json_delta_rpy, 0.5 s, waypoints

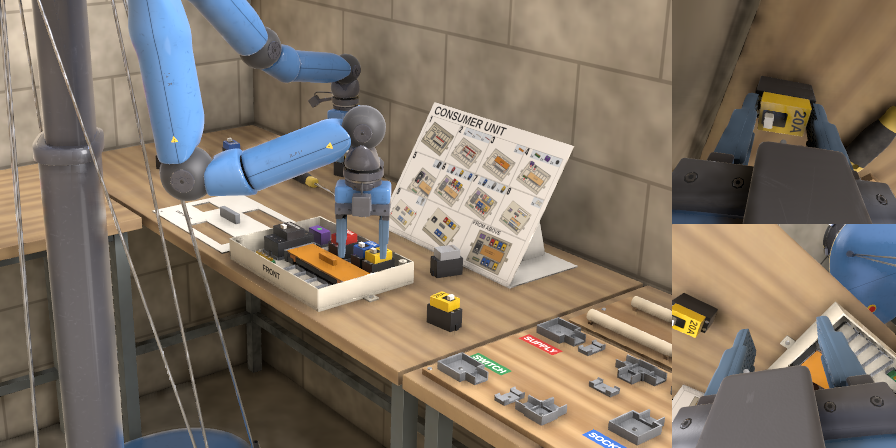R 417 -275 142, 0 0 -100, -98 19 0, 62. L 479 602 52, 0 0 -100, -66 -75 0, 49. Base. Camera 196 -2025 850, 9 93 -35, 100 -10 0

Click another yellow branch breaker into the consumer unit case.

{"right": {"position": {"x": -0.2, "y": -0.1, "z": 0.1}}, "left": {"position": {"x": 0.3, "y": 0.2, "z": 3.4}, "rotation": {"roll": -0.5, "pitch": 0.1, "yaw": 0.0}, "grip": 0.36}}
